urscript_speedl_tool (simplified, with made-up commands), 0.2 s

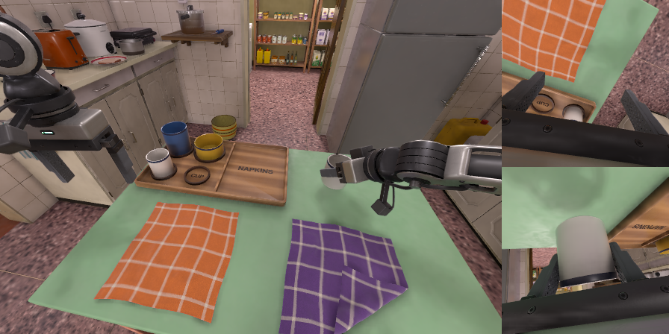R 230 352 383, -23 70 68, -95 0 -32, 66. L -285 251 259, 0 100 0, -100 0 2, 110. Base. Camera 450, 0 67 75, 100 0 0

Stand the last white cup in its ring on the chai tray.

right: speedl(in_tool([-0.083, 0.212, 0.082, -0.21, 0.02, -0.23]), a=5)
right: rq_move(126)
left: speedl(in_tool([0.000, 0.000, 0.000, 0.00, 0.00, 0.00]), a=5)
left: rq_move(0)
set_base([0.000, 0.000, 0.00])
